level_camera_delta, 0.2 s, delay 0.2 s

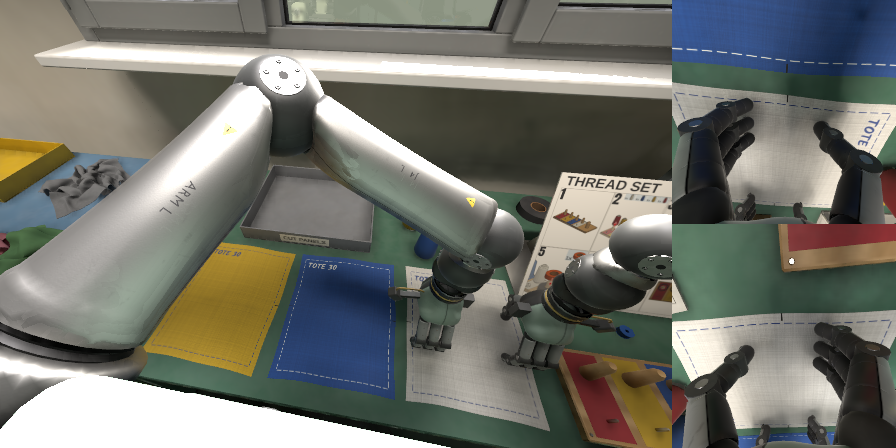R 370 543 168, 0 100 0, -16 0 -99, 69, tips 0 -45 145, 23 42 146, 0 42 146, -23 42 146. L 192 545 201, 0 100 -1, 16 1 99, 69, tips 0 44 145, 23 -43 147, 0 -43 147, -23 -43 147. Base. Camera 1372, 0 75 66, 100 0 0

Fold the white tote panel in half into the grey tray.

R500504500500500500501t500500500i500500500m500500500r500500500 L500504500500500500501t500500500i500500499m500500499r500500499 B500500500
